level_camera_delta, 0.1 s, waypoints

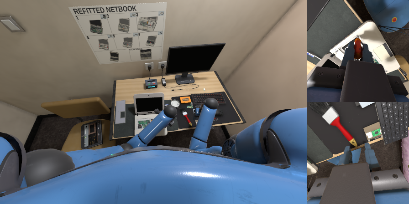R 336 759 290, -1 100 -1, 99 1 -10, 32. L 93 755 240, -1 100 0, -70 -1 -72, 20. Base. Head -5 60. Camera 1614, 0 87 50, 100 0 0

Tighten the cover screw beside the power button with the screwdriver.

R500500500501502500500 L500505499500512500481 B500500500 E497500
